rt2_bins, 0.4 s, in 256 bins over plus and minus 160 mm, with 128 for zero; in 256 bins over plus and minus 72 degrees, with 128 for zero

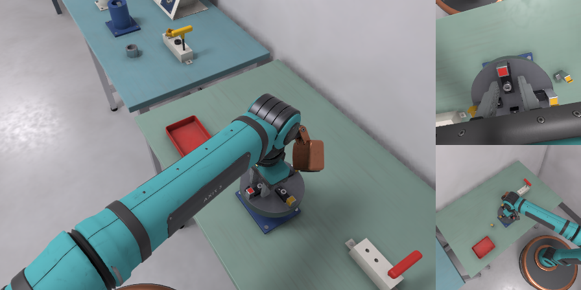R 515 97 127, 0 0 -100, 6 100 0, 33. Camera 209 -169 779, 35 51 -78, 82 -57 0

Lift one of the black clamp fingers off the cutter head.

0 128 127 126 128 128 128 245
